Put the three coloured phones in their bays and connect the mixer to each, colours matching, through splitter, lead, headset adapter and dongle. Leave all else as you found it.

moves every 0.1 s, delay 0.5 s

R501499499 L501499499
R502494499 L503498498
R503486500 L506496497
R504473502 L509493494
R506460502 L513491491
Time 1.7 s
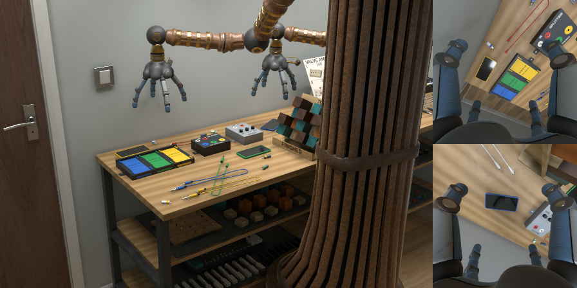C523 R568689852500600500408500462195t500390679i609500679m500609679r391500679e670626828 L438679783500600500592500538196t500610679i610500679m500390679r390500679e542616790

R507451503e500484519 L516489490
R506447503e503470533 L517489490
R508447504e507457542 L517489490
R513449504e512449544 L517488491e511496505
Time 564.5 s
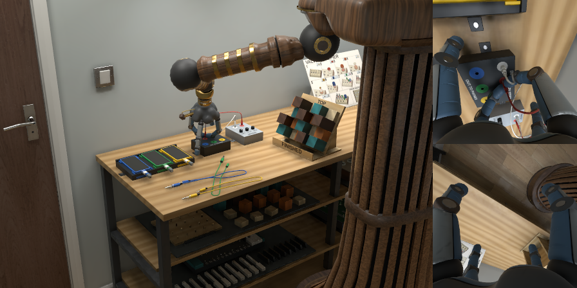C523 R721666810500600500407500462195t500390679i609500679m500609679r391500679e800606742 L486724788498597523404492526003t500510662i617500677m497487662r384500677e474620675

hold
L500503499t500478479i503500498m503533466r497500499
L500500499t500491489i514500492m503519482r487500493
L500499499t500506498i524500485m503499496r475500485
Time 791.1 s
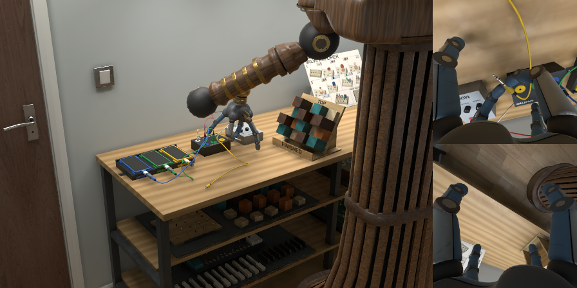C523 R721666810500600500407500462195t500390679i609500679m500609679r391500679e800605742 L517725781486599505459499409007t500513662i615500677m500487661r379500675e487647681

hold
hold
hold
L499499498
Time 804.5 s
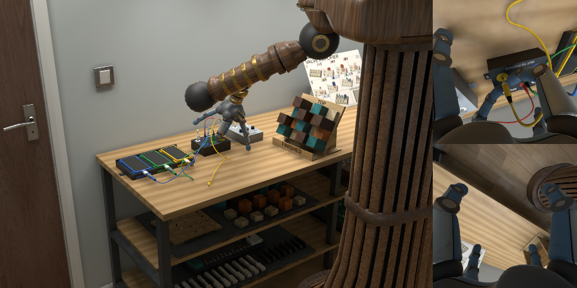C523 R721666810500600500407500462195t500390679i609500679m500609679r391500679e800605742 L504722786467594510467498406018t500519663i635500666m500481662r365500666e485643684

L500491499498499489500i503500497
L500495499499500493500
hold
hold
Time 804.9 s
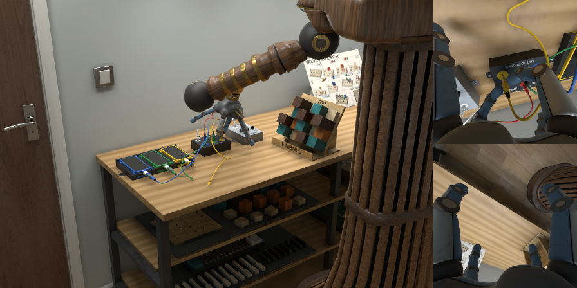C523 R721666810500600500407500462195t500390679i609500679m500609679r391500679e800605742 L504720786478597507467499406018t500519663i642500661m500481663r355500658e484642683

L500499499
hold
hold
L499499499t500497500m500503500
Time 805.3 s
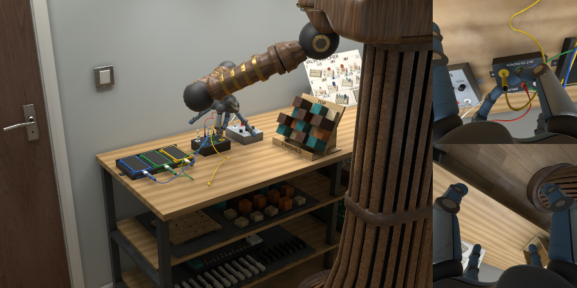C523 R721666810500600500407500462195t500390679i609500679m500609679r391500679e800605742 L505716785492600503467500405018t500519663i646500658m500481663r354500657e484642682

L499498500t500495500m500505500
Lt500495500m500505500
Lt500495500m500505500
Lt500499500m500502500
Lt500491492i497500503m500515488r503500503
Lt500482483i492500506m500528473r507500506
Lt500476476m500535461r507500506
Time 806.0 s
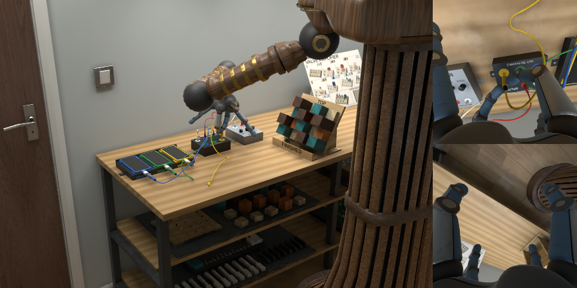C523 R721666810500600500407500462195t500390679i609500679m500609679r391500679e800605742 L505716786492600503467500405012t500515663i646500658m500484663r354500657e484642682

L500501499t500477478i492500506m500534464r508500506
L500503499t500476478i492500506r508500506
L500505499i492500505r508500506
L500506499t500477478i492500505r508500505
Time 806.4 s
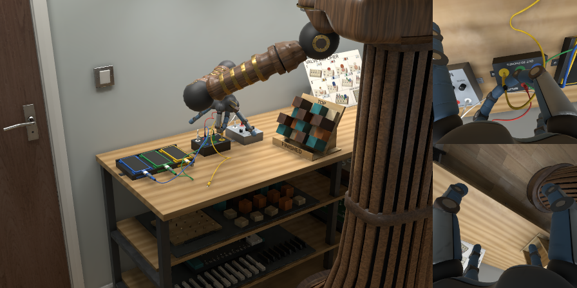C523 R721666810500600500407500462195t500390679i609500679m500609679r391500679e800605742 L505716786492600503467500405006t500513662i645500659m500487662r355500658e484642682

L499507499i492500505r508500505
L499507499i492500505r508500505
L500507499i491500505r508500505
L500509499i491500504r507500504e501501503
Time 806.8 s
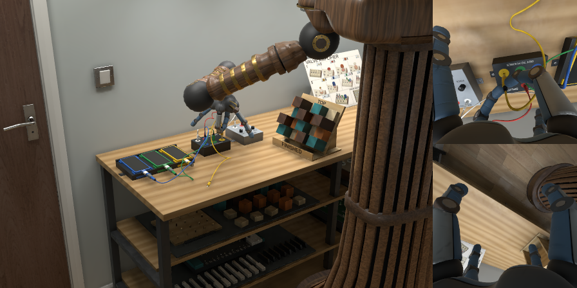C523 R721666810500600500407500462195t500390679i609500679m500609679r391500679e800605742 L505717786492600503467500405006t500512661i634500667m500487662r365500666e484642682

L500511499i493500503r504500502e501501503
L499512499
L499512499r502500501
L499510499
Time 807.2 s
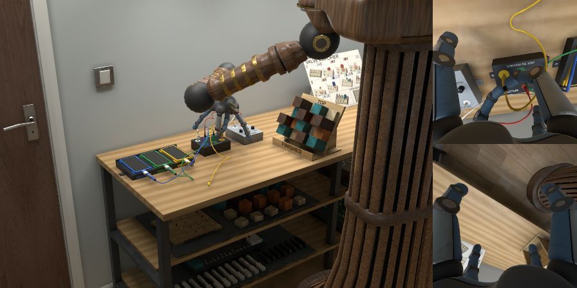C523 R721666810500600500407500462195t500390679i609500679m500609679r391500679e800605742 L504718785492600503467500405006t500512661i624500673m500487662r374500672e484643682

hold
hold
hold
hold
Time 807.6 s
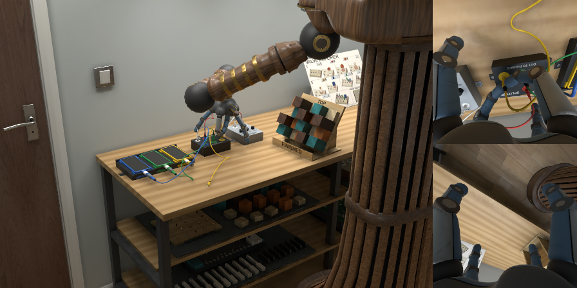C523 R721666810500600500407500462195t500390679i609500679m500609679r391500679e800605742 L505721785492600503467500405006t500512661i617500676m500487661r380500675e484643682

hold
L499504499t500487490m500520484
L499502499t500500499m500501500
L499501499t500501500m500499500
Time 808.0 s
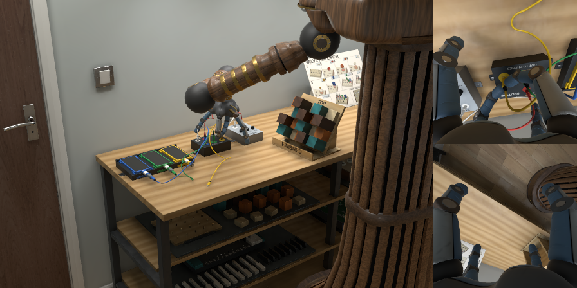C523 R722666810500600500407500462195t500390679i609500679m500609679r391500679e800605742 L505721785492600503467500405006t500512661i616500676m500487661r381500676e485644682

Lt500502500
Lt500502500m500498500
Lt500503500m500498500
L500500499t500507500i512500494m500493500r489500494
Lt500506501i517500491m500493501r484500490
Li521500487m500495501r480500487
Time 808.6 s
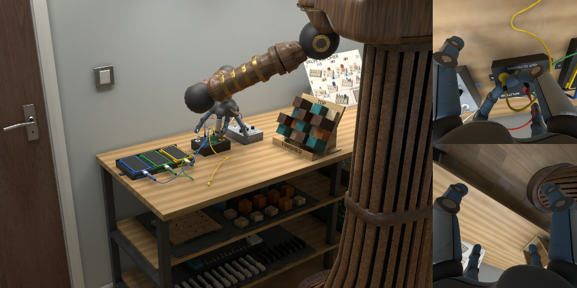C523 R721666811500600500407500462195t500390679i609500679m500609679r391500679e800605742 L505721786492600503467500405009t500514661i616500676m500486662r381500676e485644682

Lt500501501i518500488r484500488
L500498499i512500491r489500491
L500490499i508500494r494500495
L500482499r497500497
L500478499i505500496r495500496
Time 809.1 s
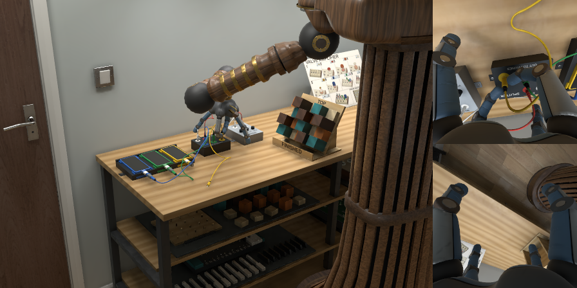C523 R721666810500600500407500462195t500390679i609500679m500609679r391500679e800605742 L504722786492600503467500405021t500521662i626500672m500480662r373500672e485644682

L500477499i503500497r495500496
L500474498r495500496
L501470497e493484504
L501463497
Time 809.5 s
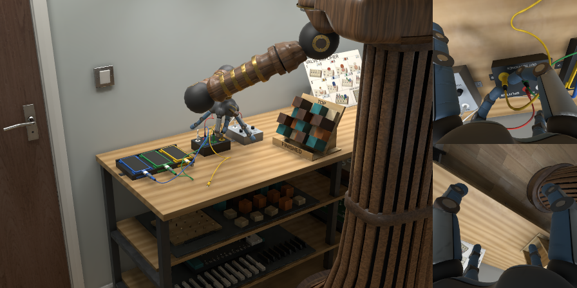C523 R721666810500600500407500462195t500390679i609500679m500609679r391500679e800605742 L504720786492600503467500405024t500522662i642500661m500478662r359500662e484643682

L502460495499499500500r499500499
L502467483499495499500
L502478471499490497500
L501486460500486496500e494493468
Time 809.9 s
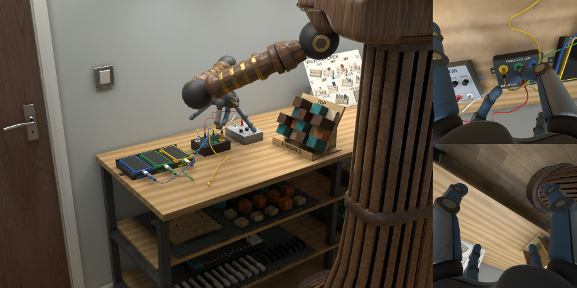C523 R721666810500600500407500462195t500390679i609500679m500609679r391500679e800605742 L505709785492600503467500405024t500522663i646500658m500478662r355500659e482639682

L502492453500483496500e492487460
L502495450499482496500e496493457
L501496450498482495500e496488455
L497501450499481496500e500490453
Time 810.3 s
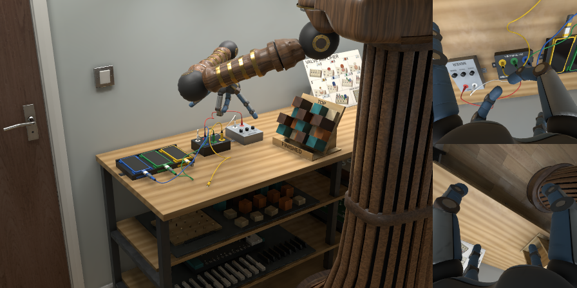C523 R721666811500600500407500462195t500390679i609500679m500609679r391500679e800605742 L505693782492600502470500404024t500522662i646500657m500478662r356500659e479633681

L494507451499481498500e507502451
L493511452499482498500
L491513452499482499500
L490513453499482500500e517505451
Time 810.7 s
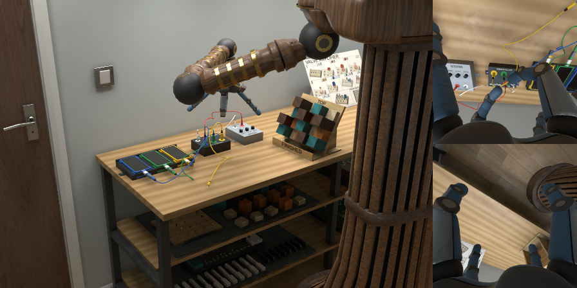C523 R721666810500600500407500462195t500390679i609500679m500609679r391500679e800605742 L506689763496600502494501400024t500522662i646500657m500478662r356500659e477630663

L491513453499482500500e513488452
L491513453499482500500e515486452
L490512454499482500500e517485454
L490514459499482500500e512476462
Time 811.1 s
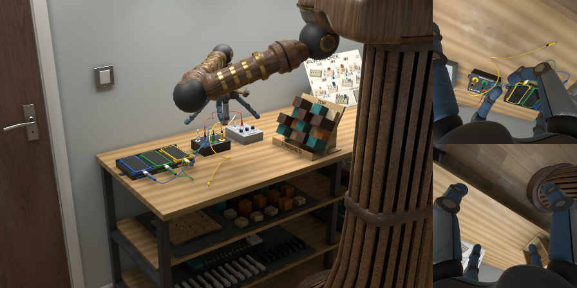C523 R721666810500600500407500462195t500390679i609500679m500609679r391500679e800605742 L504691742500600501523501403024t500522662i646500657m500478662r356500659e479630641

L491517465499482500500e507471471
L490520472499482500500e502470481
L489521477499482501500e498471491
L490522479498482501500e496475496
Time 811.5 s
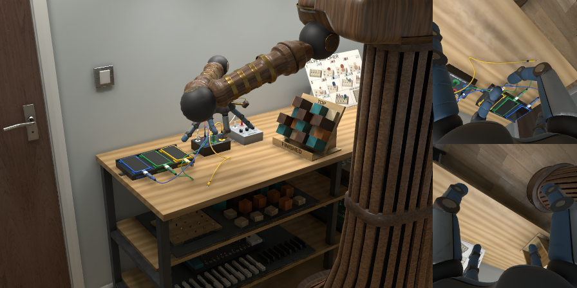C523 R721666810500600500407500462195t500390679i609500679m500609679r391500679e800605742 L500697721499600500549500413024t500522662i646500657m500478662r356500659e487628618

L491523481498483501500e496481499
L493524485499487501500e495486503
L496524490500492501500e494490506
L499525495e491492512
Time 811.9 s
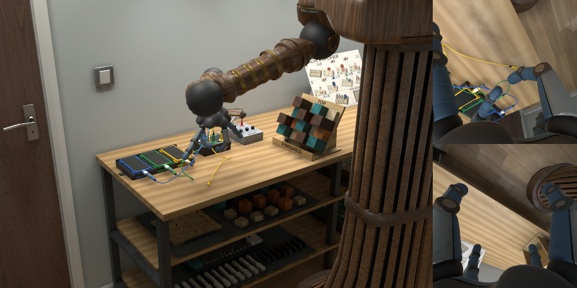C523 R721666810500600500407500462195t500390679i609500679m500609679r391500679e799605743 L495705706499600499572500430024t500522662i646500657m500478662r356500659e491617604

L499524498500499500500e490495515
L500514500e493497510
hold
L501499499
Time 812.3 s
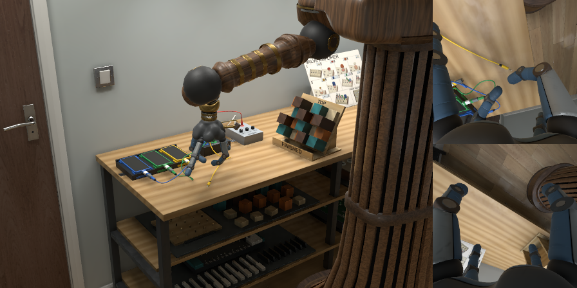C523 R721666810500600500407500462195t500390679i609500679m500609679r391500679e799605743 L491716698498600496587500450024t500522662i646500657m500478662r356500659e489608603

hold
hold
hold
hold
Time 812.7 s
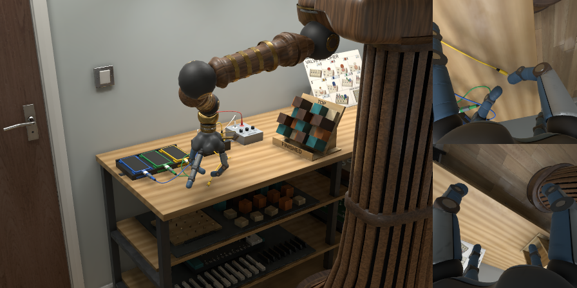C523 R721666810500600500407500462195t500390679i609500679m500609679r391500679e799605743 L490726697498600496589500454024t500522662i646500657m500478662r356500659e486606608

hold
L501505502500501500500
L502511504
L501515505500501500500
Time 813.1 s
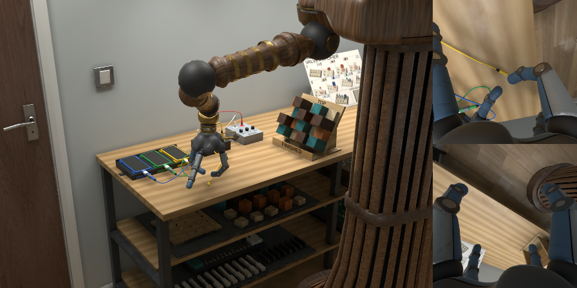C523 R721666810500600500407500462195t500390679i609500679m500609679r391500679e800605743 L491725697498600496588500453024t500522662i646500657m500478662r356500659e486605608

L500516503
L501516501
L501515500
L500510499
L500506499
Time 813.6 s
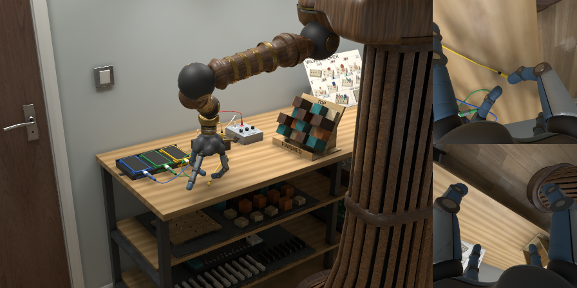C523 R721666810500600500407500462195t500390679i609500679m500609679r391500679e800605743 L491729698498600496588500452024t500522662i646500657m500478662r356500659e485608609

hold
L501500499
hold
hold
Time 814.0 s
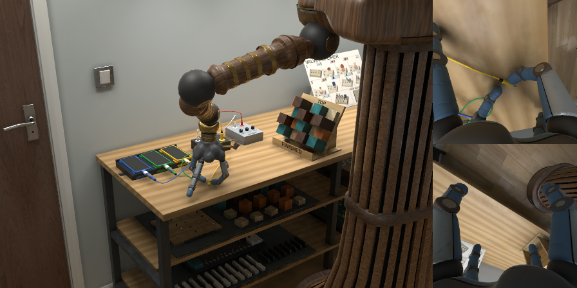C523 R721666810500600500407500462195t500390679i609500679m500609679r391500679e799605743 L491736699498600496588499452024t500522662i646500657m500478662r356500659e485613611

hold
L500501499
Lt500498500m500502500
Lt500496501m500504501
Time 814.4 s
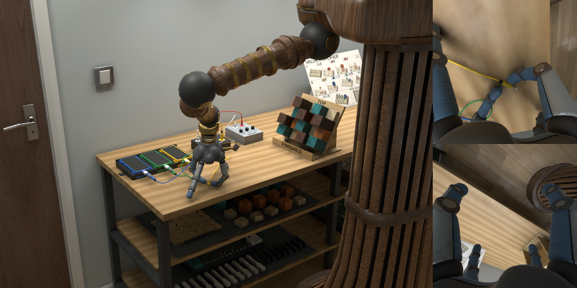C523 R721666810500600500407500462195t500390679i609500679m500609679r391500679e799605743 L491737699498600496588500452024t500522662i646500657m500478662r356500659e486614611

L501501499t500496501
Lt500496500m500504500
L500502499t500495500m500505500
Lt500495500
Lt500496501m500504501
Lt500499501m500504501
Lt500498498i498500502m500504497r500500499
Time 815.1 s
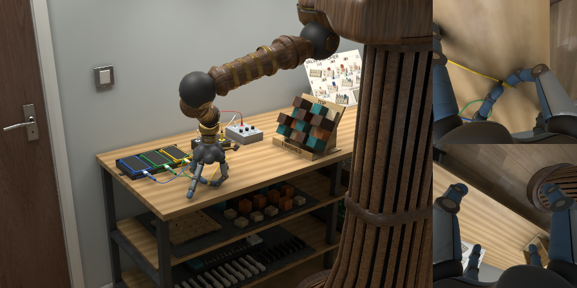C523 R721666810500600500407500462195t500390679i609500679m500609679r391500679e799605743 L491737699498600496588500452016t500517663i646500657m500482663r356500659e486615611

Lt500495495i493500506m500509493r503500503
Lt500492493m500512489r507500506
Li493500506m500511491r508500506
L500501499t500492495i492500506m499511492r509500506
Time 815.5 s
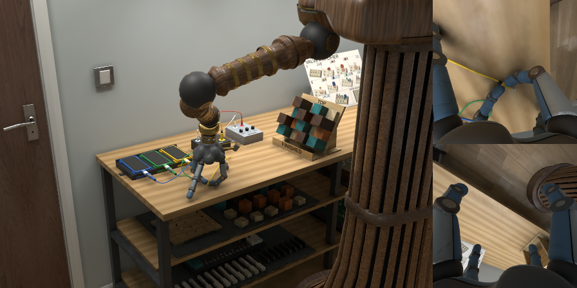C523 R721666810500600500407500462195t500390679i609500679m500609679r391500679e799605743 L491737699498600496588500452006t500512662i647500657m500486662r356500659e486615611

Lr507500505
L500502499i492500506r508500505
Lr508500505
hold
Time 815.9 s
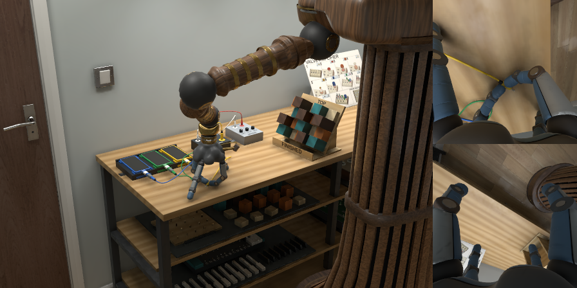C523 R721666810500600500407500462195t500390679i609500679m500609679r391500679e799605743 L491737699499600497588500452003t500511661i645500658m501489660r361500663e486615611

Lt500492494i492500506m499512492r508500505
L500502499
hold
Lr508500505
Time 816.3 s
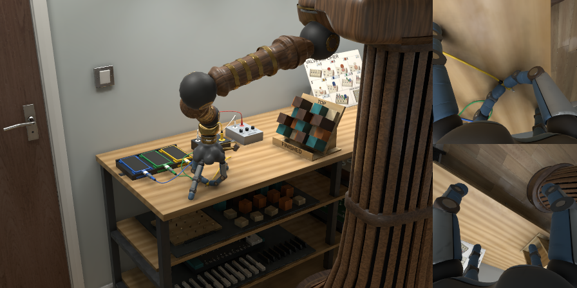C523 R721666810500600500407500462195t500390679i609500679m500609679r391500679e799605743 L491737699499600497588500452003t500511661i644500659m501489661r366500667e486615611

L500502498
L500499498
L500495498499501501500r508500505
L501490498500503501500i492500506r508500505
L502485497500506500500i492500506r506500503
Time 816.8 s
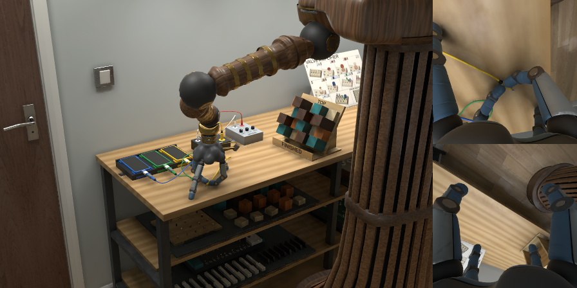C523 R721666810500600500407500462195t500390679i609500679m500609679r391500679e799605743 L491737699499600497588500452002t500511662i644500659m501489661r368500669e486615611

L503480496500510500500i492500505
L503477495500514500500i492500505
L504481495499516500500i492500505r503500501
L504487495499517501500i493500504r504500502e495479504
L504493496500517501500i493500504e495481505
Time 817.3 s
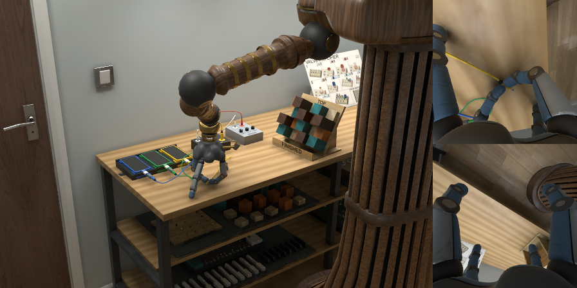C523 R721666810500600500407500462195t500390679i609500679m500609679r391500679e799605743 L491735699498600497587500450002t500511662i637500664m501489661r376500674e486613611

L503497496500517501500i494500504r503500501e496485504
L503498496499518500500
L503498495499518500500i494500503m498512492
L504498495500517501500
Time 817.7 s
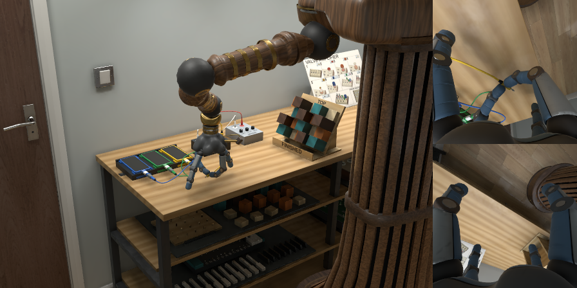C523 R721666810500600500407500462195t500390679i609500679m500609679r391500679e799605743 L492726697497600497575500434002t500511662i628500670m501489661r380500675e484603610

L504497496500517501500
L504498496500518501500
L503499496499518501500
L503498496499518501500
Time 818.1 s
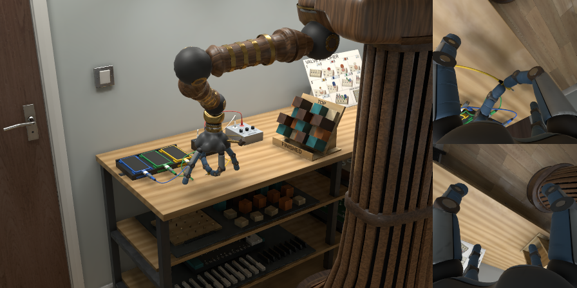C523 R721666810500600500407500462195t500390679i609500679m500609679r391500679e799605743 L494724695494600497554501416002t500511662i621500675m501489661r385500677e483596612

L504498496500518501500e497486506
L503497495500517501500e497484507
L503498495500517501500
L503498496500518501500
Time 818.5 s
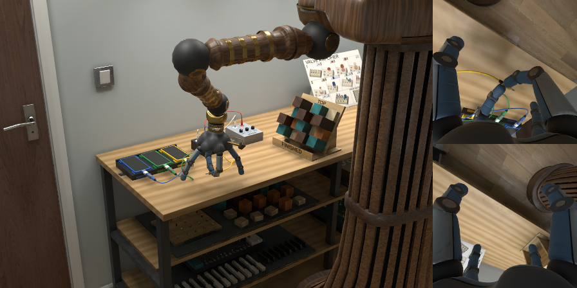C523 R721666810500600500407500462195t500390679i609500679m500609679r391500679e799605743 L495723694492600499529501404002t500511662i616500676m500489662r385500677e482591613

L504498496499518501500
L503500498500517500500
L502502499500517500500
L502502500500518500500
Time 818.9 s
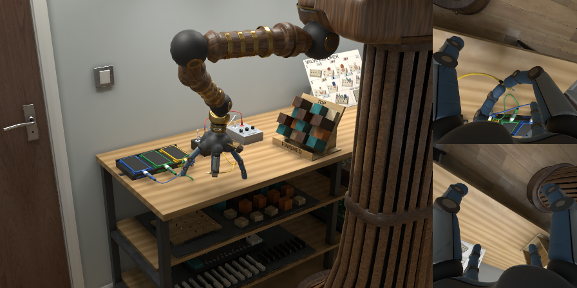C523 R721666810500600500407500462195t500390679i609500679m500609679r391500679e799605743 L496723692491600500502500400002t500511662i616500676m500489662r385500677e480585616

L502502500500518501500
L502502499501518501500
L503502499501518500500
L503502499500517500500
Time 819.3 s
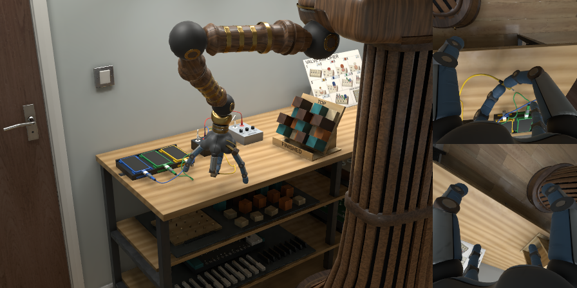C523 R721666810500600500407500462195t500390679i609500679m500609679r391500679e799605743 L498722691490599503474500403002t500511662i616500676m500489662r385500677e479579619

L502502500500517500500e499498503
L502501500500518500500e502503494
L501502500501517501500e502504494
L497502507501515501500e497499507
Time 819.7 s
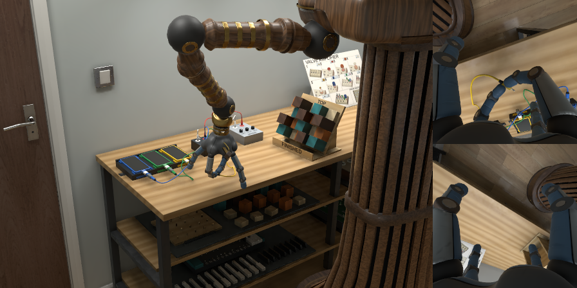C523 R721666810500600500407500462195t500390679i609500679m500609679r391500679e799605743 L498723691490599506448500415002t500511662i616500676m500489662r385500677e478576623

L493502515500512500500e493498519
L489502520500510500500
L488503522500509500500e493501521
L488501519500506500500e496505511
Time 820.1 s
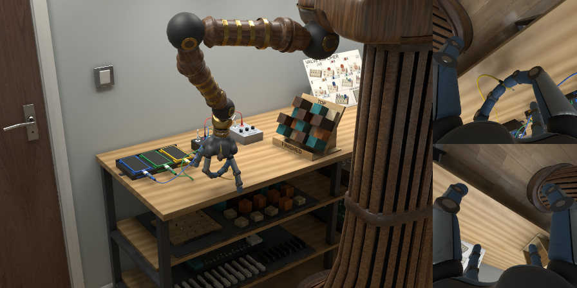C523 R721666810500600500407500462195t500390679i609500679m500609679r391500679e799605743 L499724692492599509427500432002t500511662i616500676m500489662r385500677e478575624

L488499516e498508502
L487498516e499511499
L487500515e498509502
L488500516501499500500t500491494i499500501m500513490e498509504
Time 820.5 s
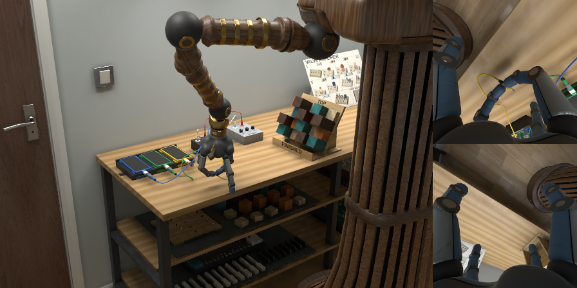C523 R721666810500600500407500462195t500390679i609500679m500609679r391500679e799605743 L497726698493599511414500448002t500511662i616500676m500489662r385500677e476574631

L487499517501498501500e499514501
L487499515500497501500e498511503
L488499513500495500500e498508506
L488499513501494500500
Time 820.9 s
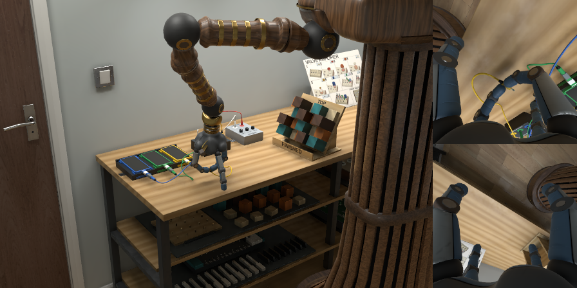C523 R721666810500600500407500462195t500390679i609500679m500609679r391500679e800605742 L491726706494599511412500453002t500511662i616500676m500489662r385500677e474577633

L489500512501495501500e499511502
L493499507500497501500e499507500
Le500506499
L500499499
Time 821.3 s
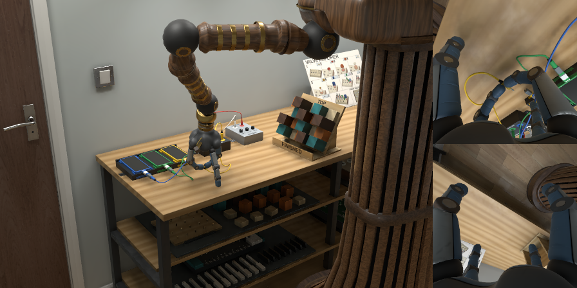C523 R721666810500600500407500462195t500390679i609500679m500609679r391500679e799605742 L485726714494599511413500450002t500510662i616500677m501489662r385500677e474581635

hold
hold
hold
Lt500492494m499512491
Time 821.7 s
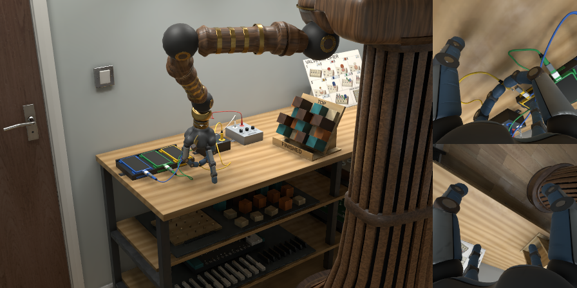C523 R721666810500600500407500462195t500390679i609500679m500609679r391500679e800605742 L481726719493599511417500444002t500510662i615500677m501489662r385500677e473585636

L500500499t500494495m499510493
L499502500500501500500t500495497m499508495
L498504500t500496497m499506496
L498505501500501500500
L499505501500501500500t500497498i503500499m500505497r497500499
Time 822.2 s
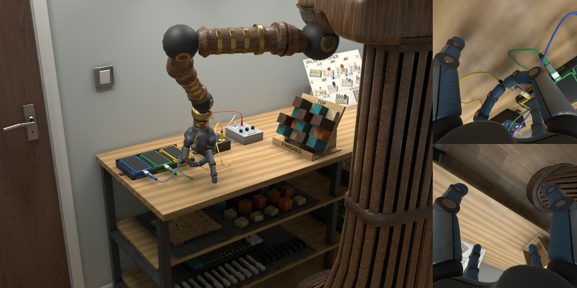C523 R721666810500600500407500462195t500390679i609500679m500609679r391500679e800605742 L481726719492599511417500444002t500510662i615500677m501489662r385500677e473585636

L499505500500501500500i504500498r496500498
L499504500500501500500i505500498m500504497r495500498
L498504501500501500500i504500497r495500497e499508500
L498505501500501500500i504500497r495500498e500510497
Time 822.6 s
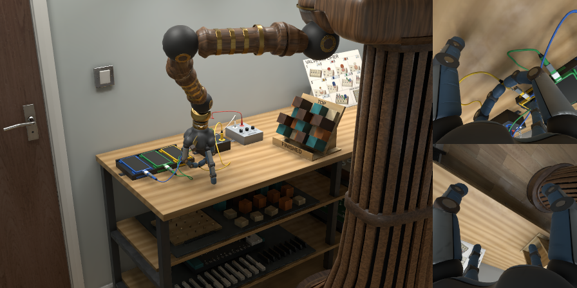C523 R721666810500600500407500462195t500390679i609500679m500609679r391500679e800605742 L480727719493599511416500445002t500510662i615500677m500489662r385500677e473586636

Li504500497r495500498e500506499
Li505500498m499504498r496500498
hold
Li503500499r498500498
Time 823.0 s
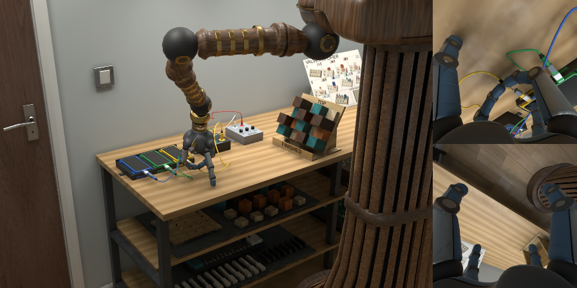C523 R721666810500600500407500462195t500390679i609500679m500609679r391500679e800605742 L479729720493599511415500447002t500510663i620500675m501488663r381500675e473588637

Lt500498498r498500499
Li501500499r498500499
Li501500499r498500499
hold
